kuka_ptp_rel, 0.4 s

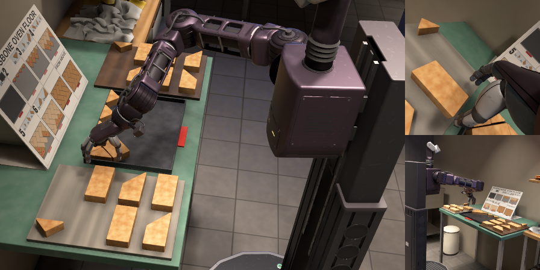R joints 80 41 -101 108 39 -61 82, 527 -88 877, 0 8 -100, 100 6 1, 66, tips 12 0 105, 20 79 106, 5 79 105, -9 34 56, -18 33 50. Torso joints 663. Base. Camera 424 962 1876, -11 -75 -65, -99 7 8

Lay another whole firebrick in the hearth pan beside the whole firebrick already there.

PTP_REL {A1 0.00, A2 -7.94, A3 -0.21, A4 -2.90, A5 -0.51, A6 -8.32, A7 12.46}
SET_torso({t1 1.3})
